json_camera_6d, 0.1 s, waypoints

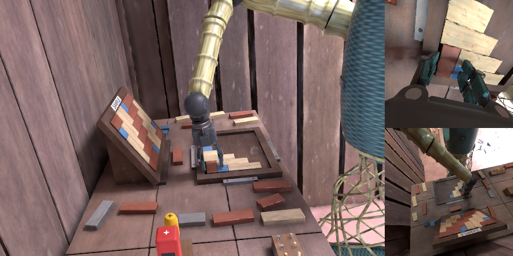R 71 125 1131, 25 88 41, 97 -23 -9, 54. Base. Camera 642, -10 -90 -42
{"arm": {"position": [0.071, 0.125, 1.131], "rotation": [-0.011, -0.416, 0.909, 0.969, -0.230, -0.093], "gripper": 0.054}, "base": [0.000, 0.000, 0.000]}

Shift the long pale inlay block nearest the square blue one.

{"arm": {"position": [0.078, 0.111, 1.124], "rotation": [-0.011, -0.418, 0.908, 0.967, -0.234, -0.096], "gripper": 0.054}, "base": [0.000, 0.000, 0.000]}
